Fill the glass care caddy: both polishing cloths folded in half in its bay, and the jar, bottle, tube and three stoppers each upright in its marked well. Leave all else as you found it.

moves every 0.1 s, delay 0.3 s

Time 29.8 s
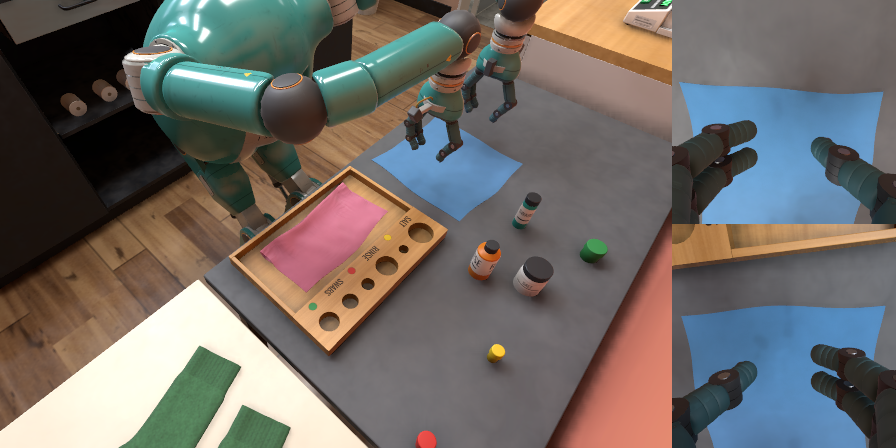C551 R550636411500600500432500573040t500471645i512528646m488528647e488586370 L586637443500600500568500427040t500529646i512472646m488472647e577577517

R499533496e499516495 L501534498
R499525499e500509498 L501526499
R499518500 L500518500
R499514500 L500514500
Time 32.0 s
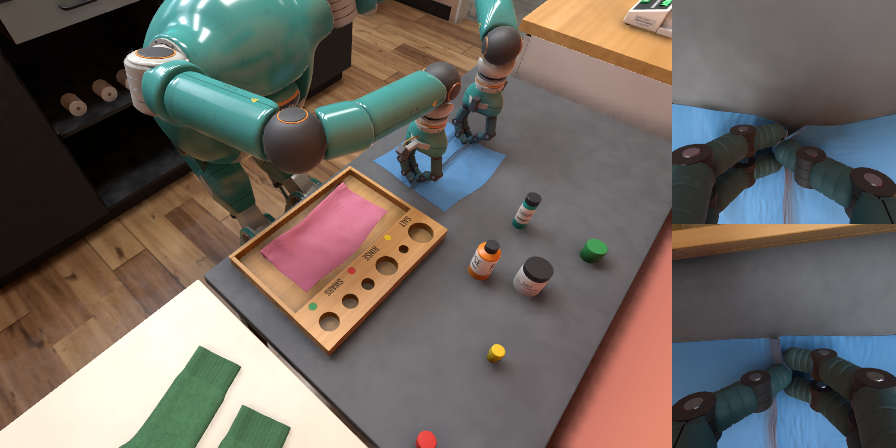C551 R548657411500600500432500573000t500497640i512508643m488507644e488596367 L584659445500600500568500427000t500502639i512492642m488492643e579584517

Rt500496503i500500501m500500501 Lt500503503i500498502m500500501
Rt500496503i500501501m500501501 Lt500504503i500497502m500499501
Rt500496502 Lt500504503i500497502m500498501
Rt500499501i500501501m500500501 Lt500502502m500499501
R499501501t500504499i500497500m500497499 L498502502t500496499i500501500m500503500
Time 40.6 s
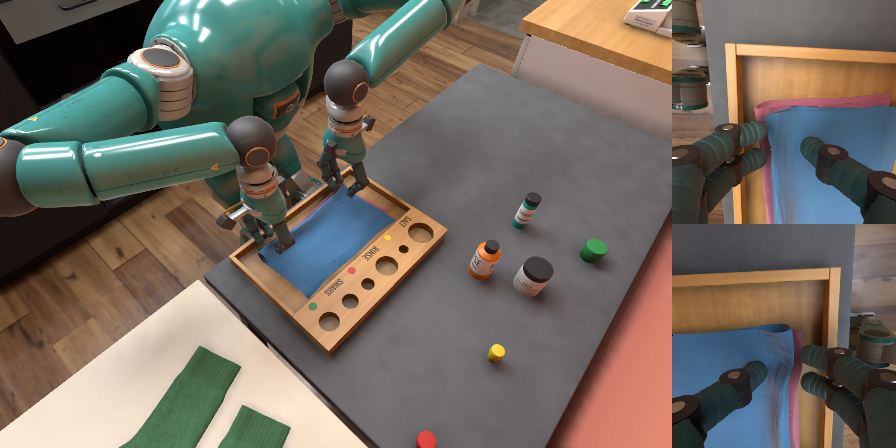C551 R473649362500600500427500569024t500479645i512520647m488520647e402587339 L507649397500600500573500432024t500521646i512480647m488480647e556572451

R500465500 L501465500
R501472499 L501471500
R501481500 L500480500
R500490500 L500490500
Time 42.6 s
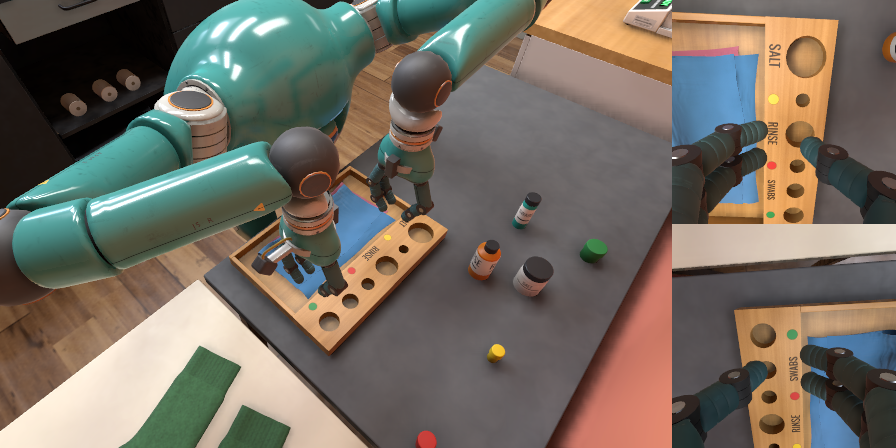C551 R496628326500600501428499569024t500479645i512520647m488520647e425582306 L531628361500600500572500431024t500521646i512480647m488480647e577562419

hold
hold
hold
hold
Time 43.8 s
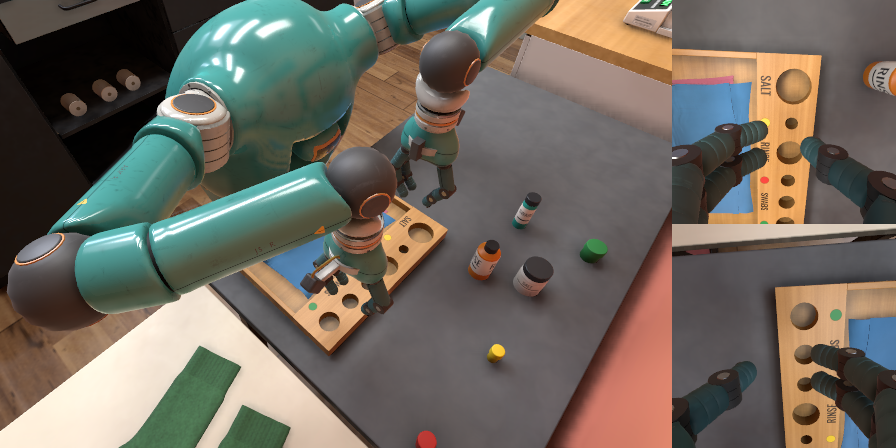C551 R514631323500600501428499569042t500470645i512529647m488529647e443586301 L542624372500600499572500431024t500521646i512480647m488480647e586562432

R550510489499499499500 L535501534
R550510489 L535501534e512506545
R549509489 L535501535501499500500e509506547
R548509489 L535501535e507510547
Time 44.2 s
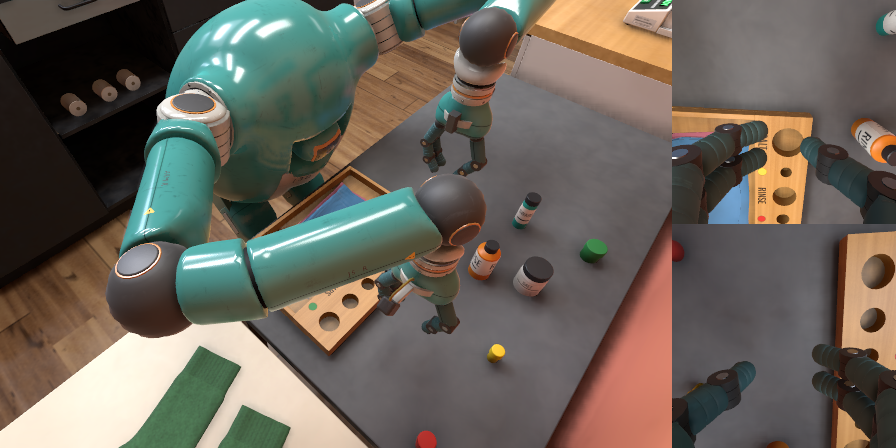C551 R536635318500600501427499569042t500470645i512529647m488529647e464589302 L557625388500600499573499432024t500521646i512480647m488480647e595565452

R546511490499500500500 L535502535e504512546
R540512491 L535501534501500499500e501511545
R528512493 L535501534e498511543
R516512496 L534501534
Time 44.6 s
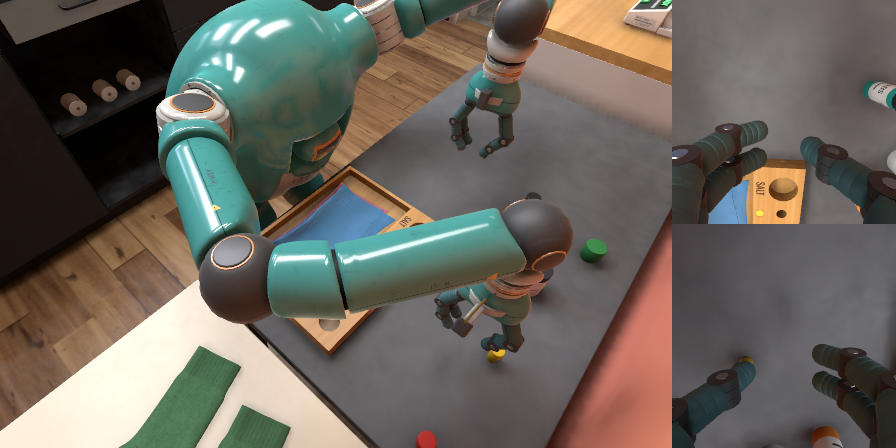C551 R557640314499600501427499569042t500470645i512529647m488529647e484592309 L572626404499600499574500432024t500521646i512480647m488480647e598569474

R506508498 L532501532
L530500529500499500500
L523500522
L516500515
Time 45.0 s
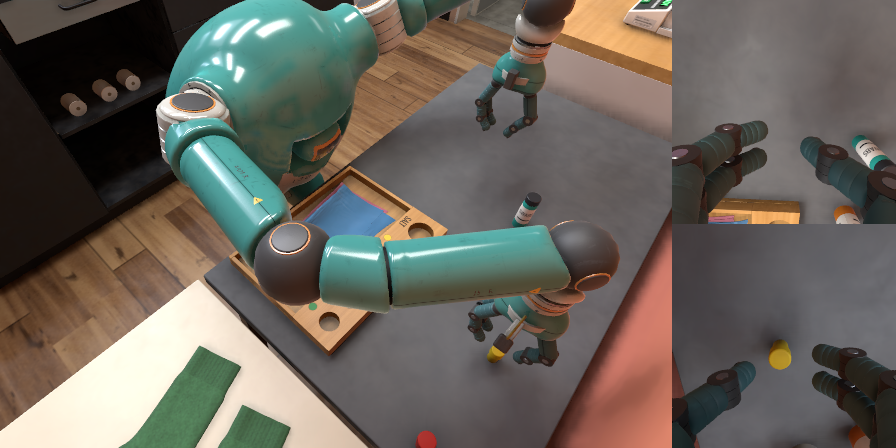C551 R566644312499600500427499569042t500470645i512529647m488529647e492595314 L587626419500600500574500432024t500521646i512480647m488480647e596574492

L508501507
hold
hold
hold
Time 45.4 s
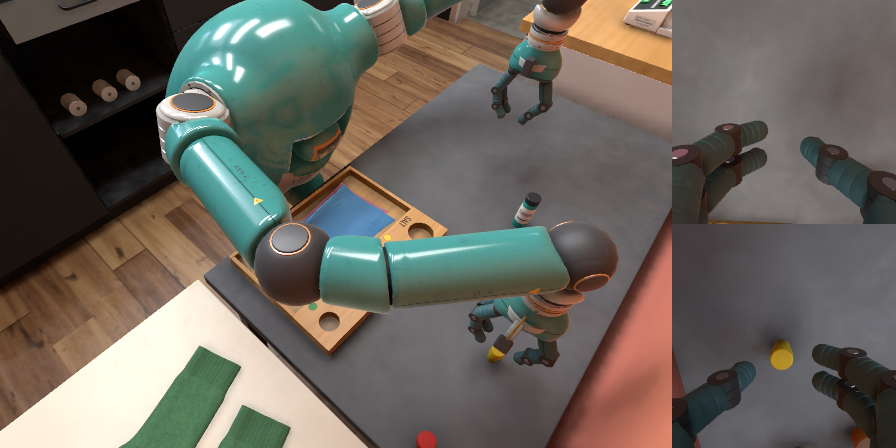C551 R566644312500600500427500569042t500470645i512529647m488529647e492595314 L595626426499600499574500433024t500521646i512480647m488480647e594577500

R502507499t500505500i500495500m500495500
R504513499
R504516499t500505500i500495500m500495500
R502514499t500505500i500495500m500495500
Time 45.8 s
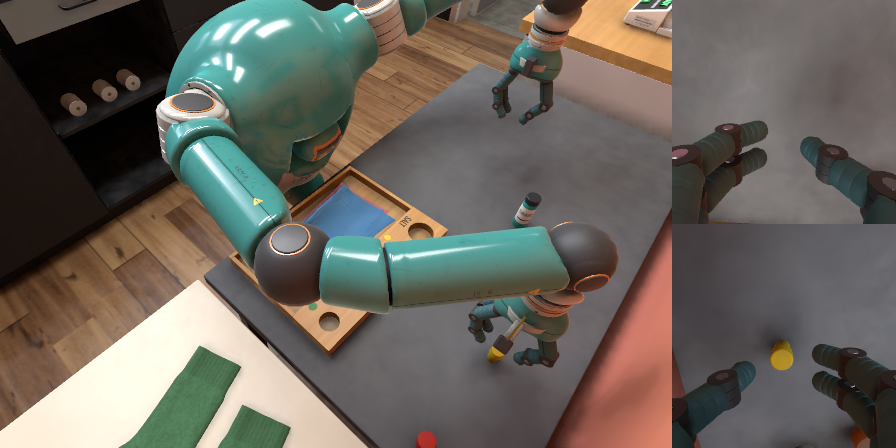C551 R566645311500600500427500569041t500471645i512528647m488528647e492595314 L595626426500600500574500433024t500521646i512480647m488480647e594577500

R500509500t500505500i500495500m500495500
Rt500505500i500495500m500495500
Rt500505500i500495500m500495500
Rt500505500i500495500m500495500
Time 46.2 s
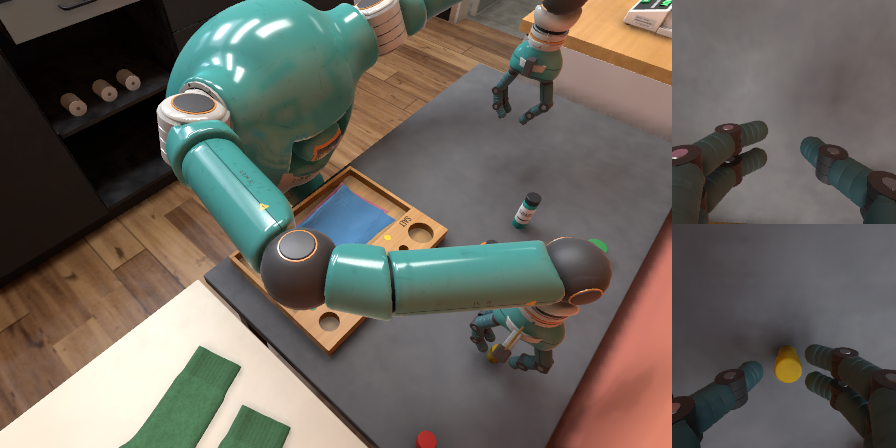C551 R567651311500600500427500569028t500477645i512522647m488522647e493598314 L595626426500600500574500433024t500521646i512480647m488480647e594577500

Rt500505500i500495500m500495500
Rt500505500i500495500m500494500
Rt500505500i500495500m500494500
Rt500499500i500498500m500499500
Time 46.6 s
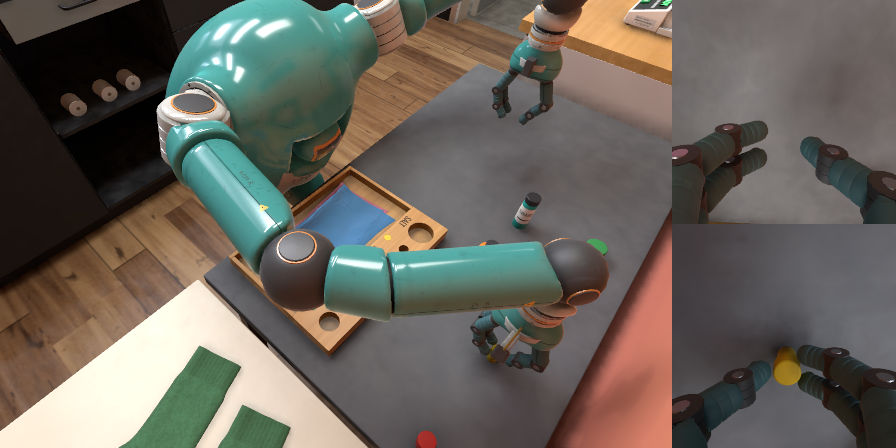C551 R567651311500600500427500569016t500483645i512516647m488516647e493598314 L595626426500600500574500433024t500521646i512480647m488480647e594577500

R500499500t500509496i500493497m500492497
R499493502t500519490i500486493m500485493
R496485507t500527485i500480490m500480490
R488483520t500525487i500481492
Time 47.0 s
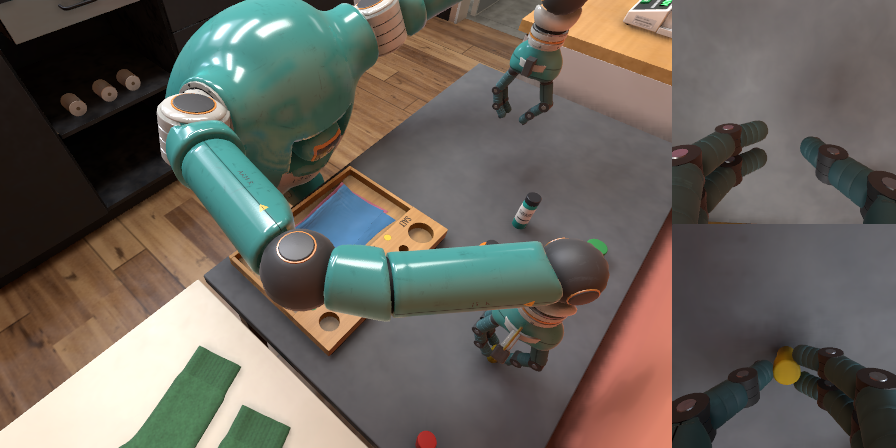C551 R567651311500600500427500569013t500484646i512514647m488514647e493598314 L595626426500600500574500433024t500521646i512480647m488480647e594577500

R480484533e481489490
R475487540t500523488e480489490
R473490543501500500500i500481491e484493492
R472492545e487494494
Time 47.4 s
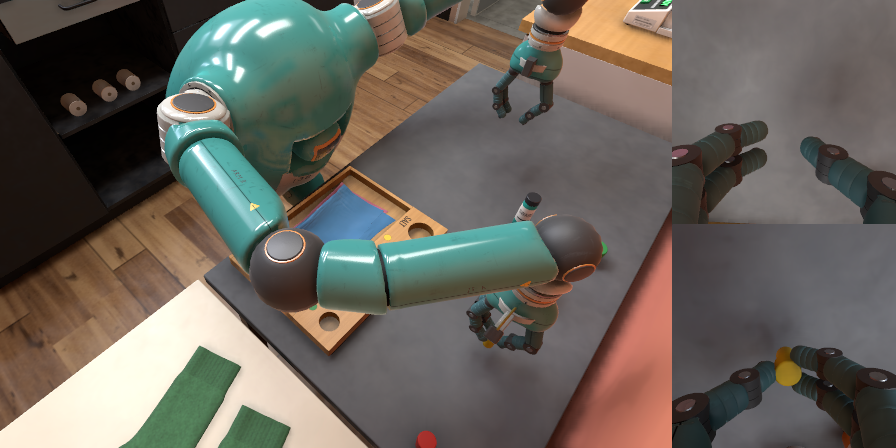C551 R562645319500600500427500569009t500487644i512513646m488513646e488595311 L595626426500600500574500433024t500521646i512480647m488480647e594577500

R472494545e490493496
R472494545
R473493543
R474495540
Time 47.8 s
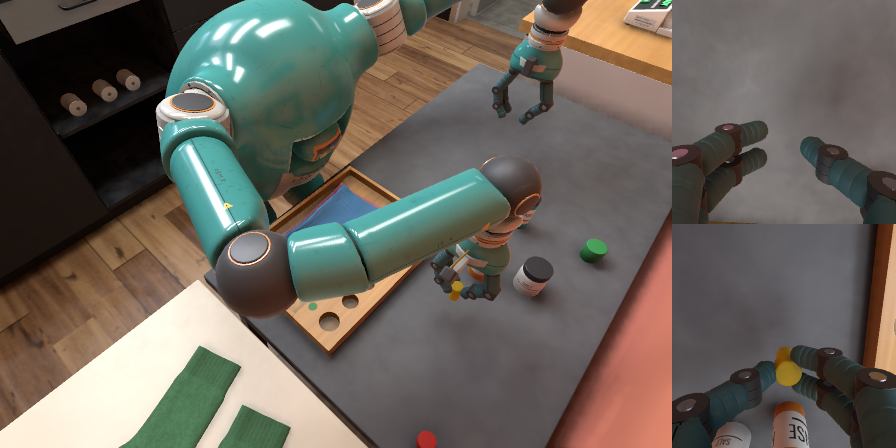C551 R549641339500600499427501569009t500487644i512513646m488513646e482591308 L595626426500600500574500433024t500521646i512480647m488480647e594577500

R477498537502500501500
R483502528
R490506517e502500501
R495505508e501498501
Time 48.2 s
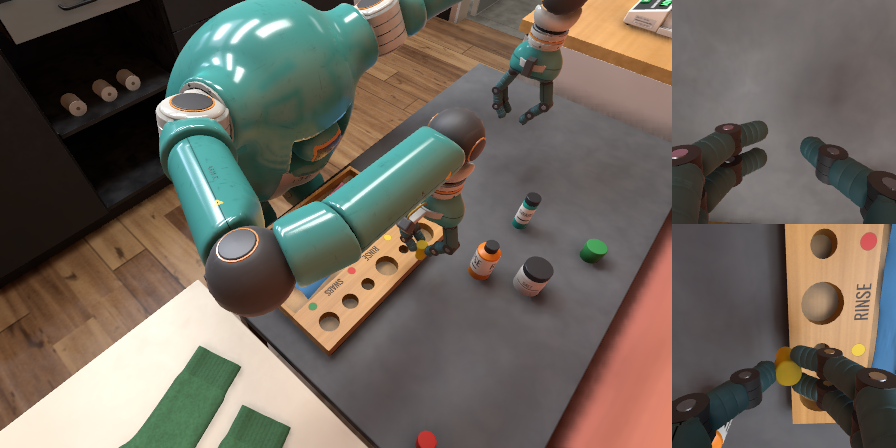C551 R538639356500600500427500569009t500487644i512513646m488513646e481590308 L595626426500600500574500433024t500521646i512480647m488480647e594577500

hold
hold
hold
R501505498502500502500
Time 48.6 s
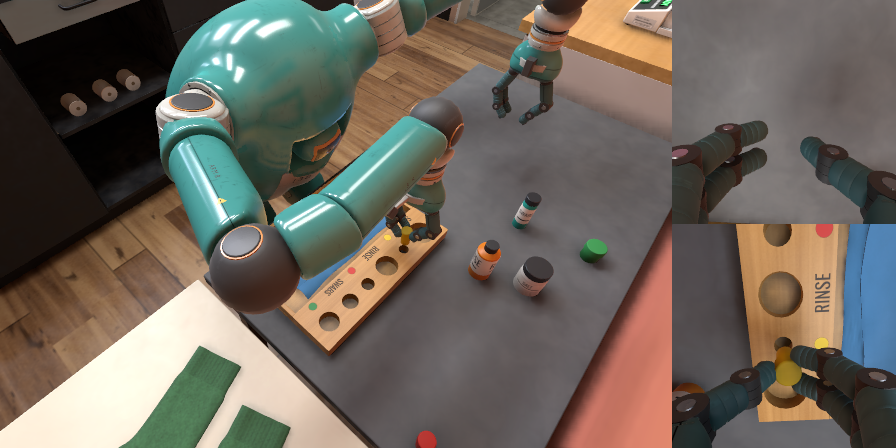C551 R535641361499600500427499569009t500487644i512513646m488513646e482589309 L595626426500600500574500433024t500521646i512480647m488480647e594577500

R502510496503500504500
R501512497502500504500
R500511499
R500510500
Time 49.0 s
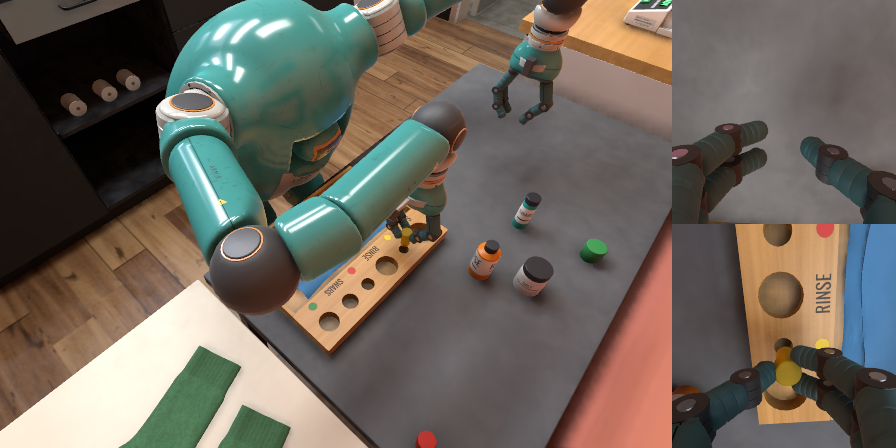C551 R535643360496600503427495569009t500487644i512513646m488513646e482591308 L595626426500600500574500433024t500521646i512480647m488480647e594577500

R500511500
R500511500
R500512500
R500510500
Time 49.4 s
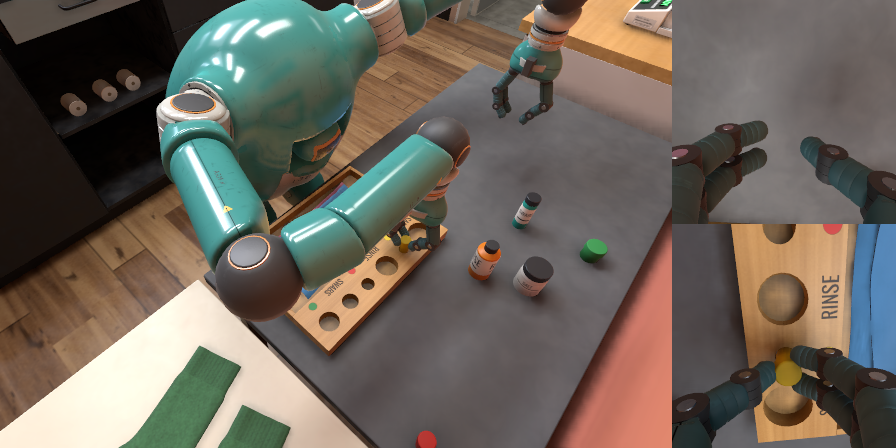C551 R535647360495600504428494569009t500487644i512513646m488513646e482594308 L595626426500600500574500433024t500521646i512480647m488480647e594577500

R499508500
hold
hold
R500507500500492500500
